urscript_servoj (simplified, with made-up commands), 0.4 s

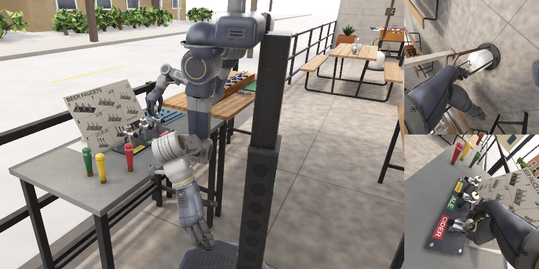R joints 44 36 -28 68 53 -96 -81, 497 -302 116, -1 0 -100, 36 93 0, 22, tips 13 27 124, 25 65 125, 5 64 125, -10 40 61, -21 40 56. L joints -3 3 94 114 -32 -99 -29, -29 461 139, -58 -43 -69, 5 -87 49, 96, tips 15 12 123, 21 -106 124, 4 -106 125, -13 -107 122, -28 -104 102. Torso joints 736. Base. Camera -182 1053 682, 27 -87 -42, -95 -30 3
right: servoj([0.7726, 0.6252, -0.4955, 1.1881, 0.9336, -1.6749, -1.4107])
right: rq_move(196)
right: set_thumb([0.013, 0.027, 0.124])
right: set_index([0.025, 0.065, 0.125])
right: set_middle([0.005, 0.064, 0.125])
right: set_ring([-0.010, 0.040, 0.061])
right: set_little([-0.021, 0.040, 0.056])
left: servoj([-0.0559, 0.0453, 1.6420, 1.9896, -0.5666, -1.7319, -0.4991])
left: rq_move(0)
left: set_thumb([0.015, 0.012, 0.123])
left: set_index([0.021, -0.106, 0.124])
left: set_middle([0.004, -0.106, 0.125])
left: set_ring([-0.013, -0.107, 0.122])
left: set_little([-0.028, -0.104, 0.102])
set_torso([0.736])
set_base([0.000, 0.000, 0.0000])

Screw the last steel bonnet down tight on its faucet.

right: servoj([0.7969, 0.5315, -0.4655, 1.3152, 0.8601, -1.5930, -1.2261])
right: rq_move(235)
right: set_thumb([0.020, 0.050, 0.116])
right: set_index([0.022, 0.053, 0.122])
right: set_middle([0.006, 0.053, 0.121])
right: set_ring([-0.010, 0.041, 0.057])
right: set_little([-0.021, 0.041, 0.052])
left: servoj([-0.0553, 0.0442, 1.6396, 1.9886, -0.5663, -1.7323, -0.4970])
